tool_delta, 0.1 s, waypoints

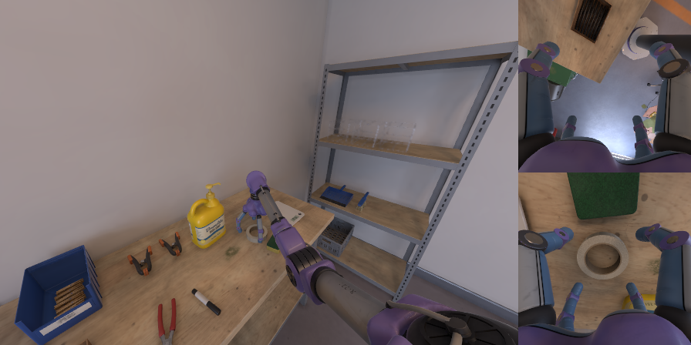R -12 612 708, 0 100 0, -98 -1 -19, 149, tips 0 -85 179, 84 0 179, 0 84 179, -84 0 179. L -471 268 -16, 0 100 0, 86 0 52, 195, tips 0 110 179, 110 0 179, 0 -110 179, -110 0 179. Camera 666, 0 39 92, 100 0 0

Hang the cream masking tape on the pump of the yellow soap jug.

R500500500500498501501i500500500m500500500r500500500 L500500500500500500500
